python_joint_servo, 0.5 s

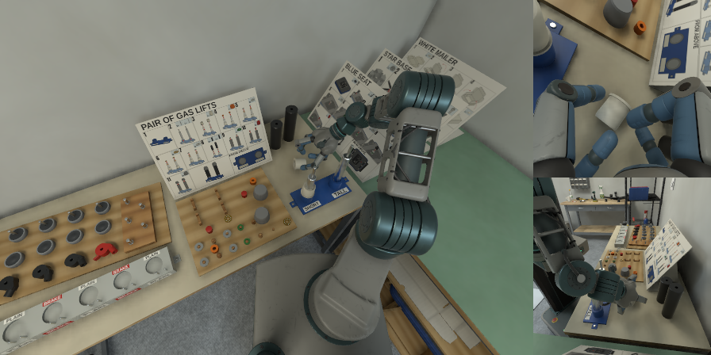R joints 35 -22 52 97 -47 35 8, 579 33 64, -7 62 -78, 100 10 0, 68, tips 0 -45 157, 20 0 125, 0 42 156, -21 0 125. Torso joints 589. Base. Head 1 57. Camera 11 163 788, 55 1 -84, 2 -100 0
arm.servo_j([0.603, -0.381, 0.904, 1.688, -0.812, 0.617, 0.146])
arm.gripper.move(0.068)
arm.move_thumb(0.000, -0.045, 0.157)
arm.move_index(0.020, 0.000, 0.125)
arm.move_middle(0.000, 0.042, 0.156)
arm.move_ring(-0.021, 0.000, 0.125)
torso.move(0.589)
base.move(0.000, 0.000, 0.000)
head.move(0.018, 0.993)

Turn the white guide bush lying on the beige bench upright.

arm.servo_j([0.594, -0.370, 1.010, 1.649, -0.787, 0.571, 0.087])
arm.gripper.move(0.071)
arm.move_index(0.020, 0.000, 0.124)
arm.move_middle(0.000, 0.045, 0.157)
arm.move_ring(-0.020, 0.000, 0.125)
head.move(0.016, 0.993)
